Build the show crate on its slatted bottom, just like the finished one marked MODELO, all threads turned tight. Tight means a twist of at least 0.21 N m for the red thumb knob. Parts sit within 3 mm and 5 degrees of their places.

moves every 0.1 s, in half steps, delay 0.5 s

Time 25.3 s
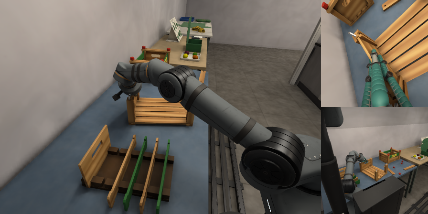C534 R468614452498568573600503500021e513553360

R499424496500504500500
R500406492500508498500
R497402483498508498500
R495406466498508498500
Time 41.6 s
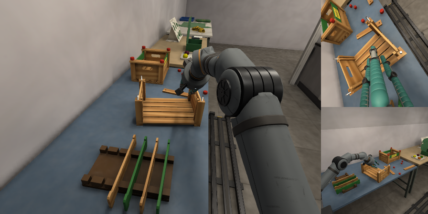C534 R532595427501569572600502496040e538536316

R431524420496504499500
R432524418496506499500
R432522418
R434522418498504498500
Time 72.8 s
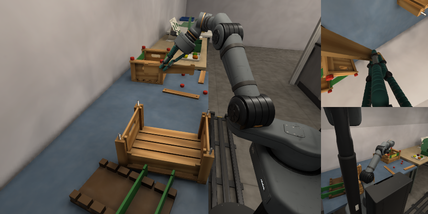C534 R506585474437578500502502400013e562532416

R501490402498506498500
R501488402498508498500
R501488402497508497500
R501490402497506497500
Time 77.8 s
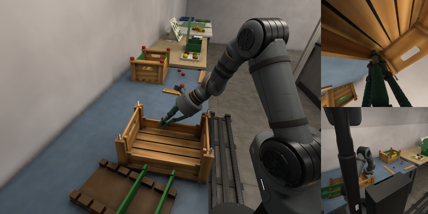C534 R506627402438578512481500402013e562521361

R498502526
R500502539
R499502541
R500500547
R501500553
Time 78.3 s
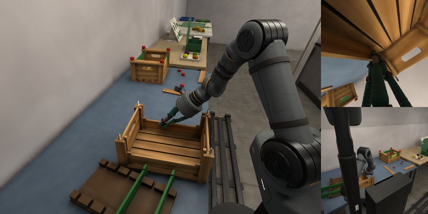C534 R506628402438577512481500402013e562522361

R502502558
R502502558
R502500558
R502500558
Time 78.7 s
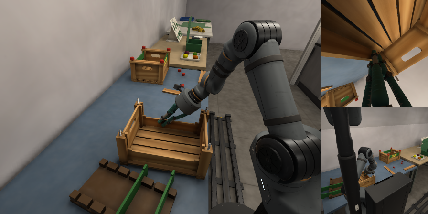C534 R506628409438577511482499402013e561524368

R502500558
R502502558e497518532
R500502557e497518532
R502500558e499518535
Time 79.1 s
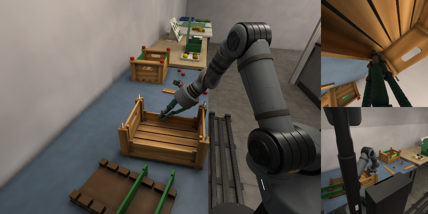C534 R506628419438577511481499402013e560526374

R502500558
R502500558
R500500555
R500502555
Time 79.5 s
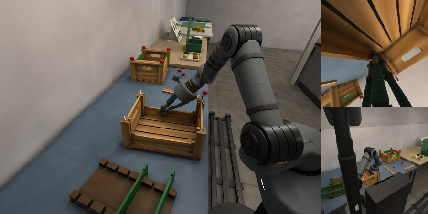C534 R506628430438577511481499402013e559529382

R502502556
R502502558
R502500558
R502500558
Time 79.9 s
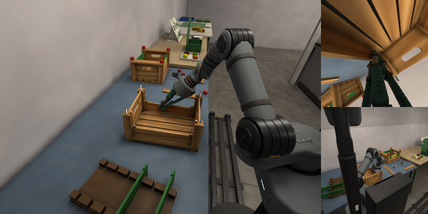C534 R505628442438578511482499402013e558532389

R502500556
R502502556
R500502555
R501502553
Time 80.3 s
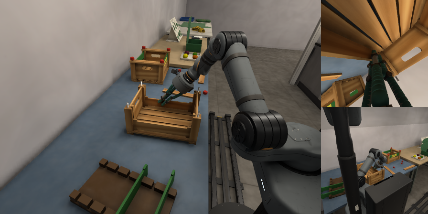C534 R505628454438578511481499402013e558537400

R502500547
R502500537
R501500523
hold
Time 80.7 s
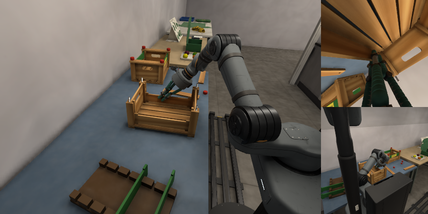C534 R505628464438578511481499402013e558540407

hold
hold
R500502502500500500517
hold
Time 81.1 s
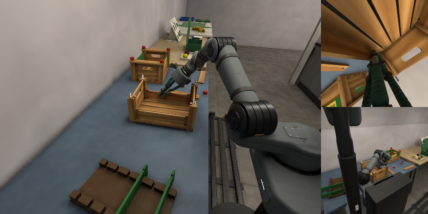C534 R505628474438578511481499402013e559544414

hold
hold
R500500498
hold
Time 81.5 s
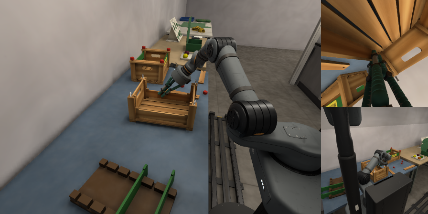C534 R505628475438578511481499402014e559544415

R500486500500500500525
R500464500
R500442500
R498426500
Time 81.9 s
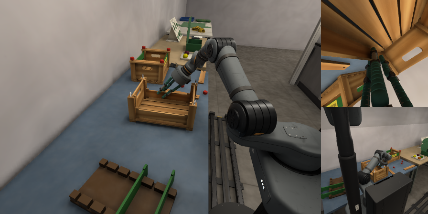C534 R505628475438578512481500402031e559544415

R500430500498500498500
R502444500497502493500
R500464500497502493500
hold
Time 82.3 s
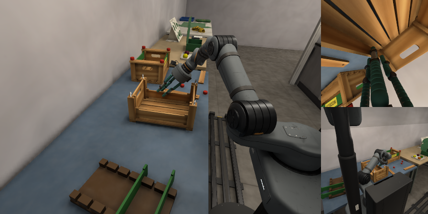C534 R505623475438578512481500402040e559542414

R500498500
hold
hold
B500502500
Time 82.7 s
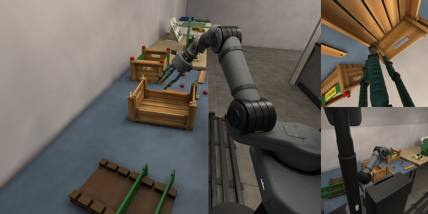C534 R505609475441580512480499402056e559534411

B500511500
B500523500
B500535500
B500545500
B500553500
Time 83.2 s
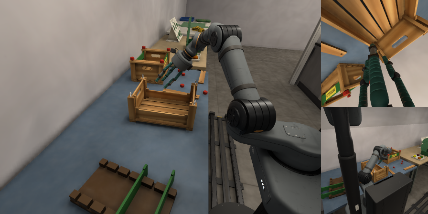C534 R506608475441580512480499402056e559533411

B500559500
B500563500
B500564500
B500562500
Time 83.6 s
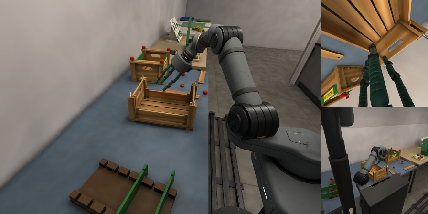C534 R503608464441580511480499402056e555533397

B500558500
B500552500
B500545500
B500535500
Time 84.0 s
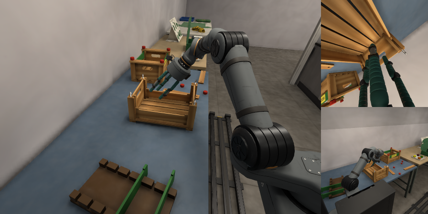C534 R497608438441580511480499402056e549533370

B500524500
B500512500
hold
hold
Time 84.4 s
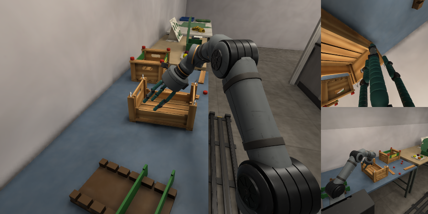C534 R492608416441580512480499402056e545533352

hold
hold
hold
hold
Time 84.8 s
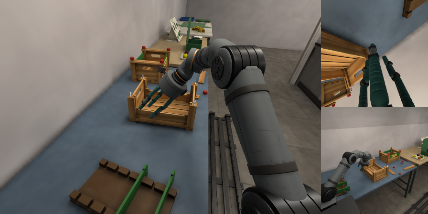C534 R489608404441580512480500402056e542533341

R498500498
R490504478497502493500
R479508455495504487500
R467512434492506480500
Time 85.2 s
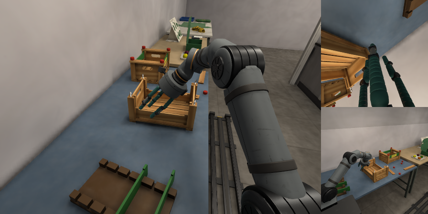C534 R489608405441580511480499402056e542533341

R462516420491506474500
R459516414492506472500
R460516412492508472500
R460516412490508471500
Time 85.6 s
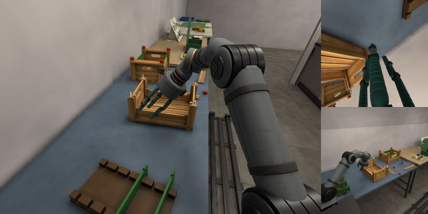C534 R488609402444582511479498402056e541532339

R460518412490508471500
R460518412492508472500
R460518412494508470500
R459522414494508470500
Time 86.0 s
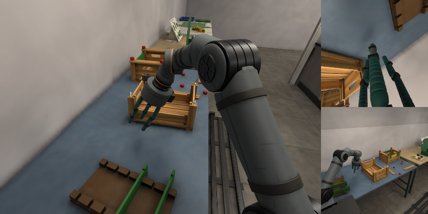C534 R480612384461592508473497404056e532527328

R462526418494508472500
R471530436494506480500
R479530455497504487500
R490518478
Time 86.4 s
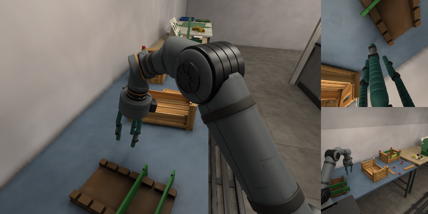C534 R470616363484599504466498406056e517527315

R495506493
hold
hold
R500522500498502500500
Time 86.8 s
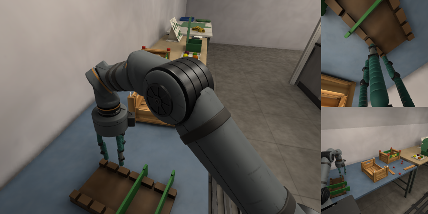C534 R464622348501600501461501408056e506533310

R500544500
R500550502498502502500
R500544500
R500538500
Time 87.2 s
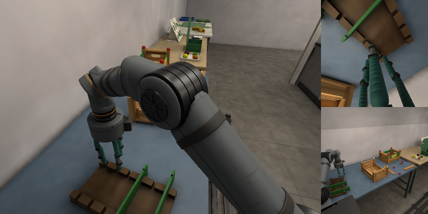C534 R463623347501600501461501408056e505533310

R498532500500502500500
R500518500
hold
hold
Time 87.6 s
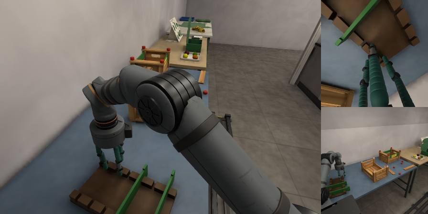C534 R463633347501600499460499408056e504538312

R500500500500500500473
hold
hold
hold
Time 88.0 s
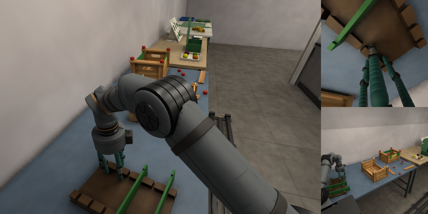C534 R463637347501600499459499409056e503540312

hold
hold
hold
hold
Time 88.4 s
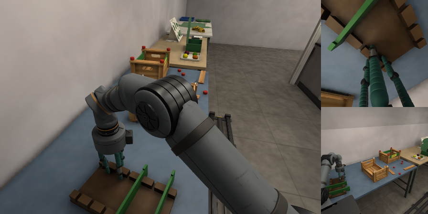C534 R463637347501600499459499409045e503540312

hold
R500500500500500502504
hold
hold
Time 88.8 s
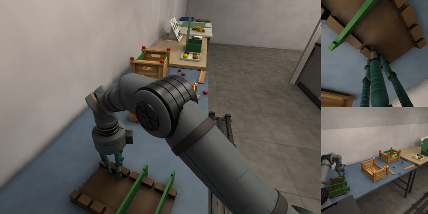C534 R463637347501600499459499409036e503540312

hold
hold
R499500514500494500500
R496500530500490502500
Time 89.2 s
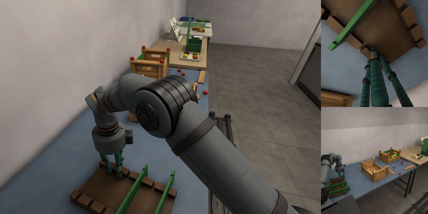C534 R463637347501600499459500409035e503540312

R495500544500486502500
R494500546500484502500
R492500545502484502500
R492500545502484502500
R492500545502486502500
R494500546502486502500
R493500541501486504500
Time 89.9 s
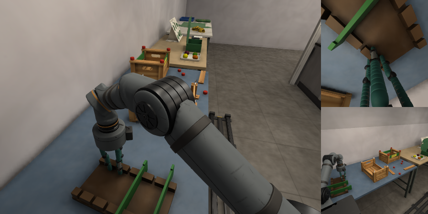C534 R463637353502600499466499406035e502543318

R492500535501488504500
R493500521
hold
R497500503
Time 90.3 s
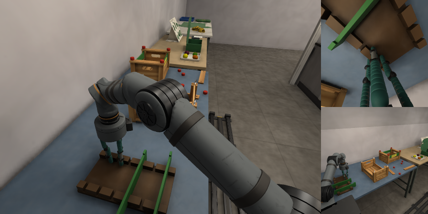C534 R461637362502600499477499403035e502549326

hold
R497500503502498502520
hold
hold
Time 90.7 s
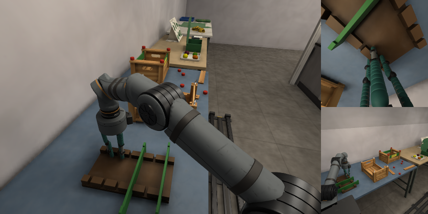C534 R460637368502600499482499402035e502552330

hold
hold
hold
R500494500
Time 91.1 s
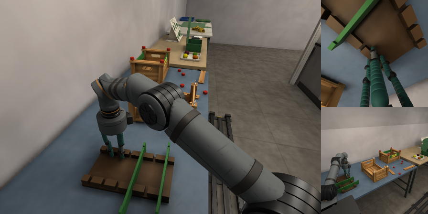C534 R460637368502600499482499402037e502552330

R500470500
R500442500500498500484
R500420500502494500500
R502414498504488499500
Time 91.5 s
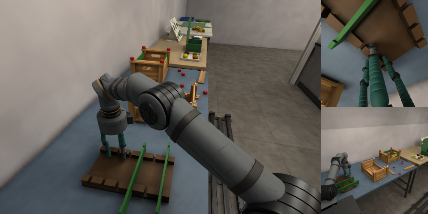C534 R460637368501600500483500401056e502552330

R507428495509478496500
R513446495513470495500
R521460490513466495500
R527464487514466493500
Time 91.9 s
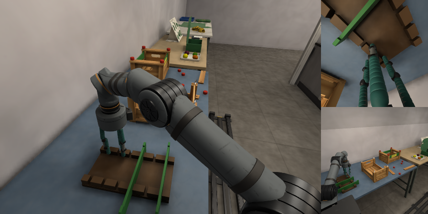C534 R460630368500600500484500401055e503549329

R534472487514466491500
R536478483514466491500
R539486480514466491500
R541490480513466488500
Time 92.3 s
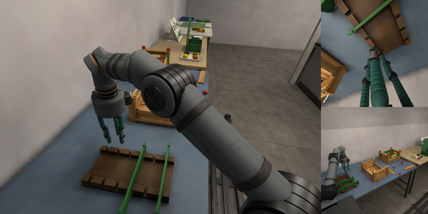C534 R462615368501600507499507400040e505538325

R541496480513466486500
R541500480513468486500
R541502478513468486500
R541502480514468484500
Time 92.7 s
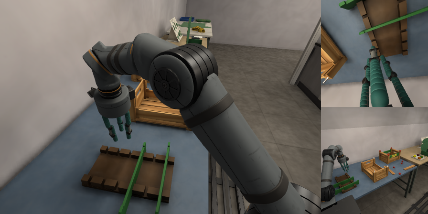C534 R470608365503598520529518406040e512523311

R541506480514470484500
R541508480512470482500
R541508480512470482500
R541508480512470482500
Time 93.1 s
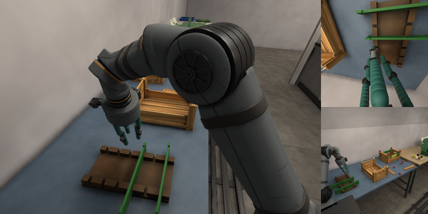C534 R479607360505595531554524419040e518516301

R541508480512470480500
R541508480513470478500
R541510480511472478500
R541512480511472478500
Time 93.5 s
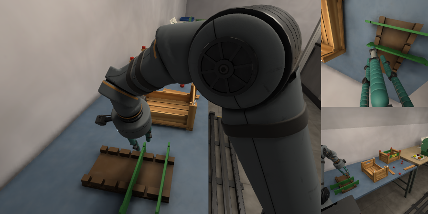C534 R488609356506591542575523438040e523511292

R541514480513472478500
R539516482511474478500
R532520484508480481500
R525526487507488487500
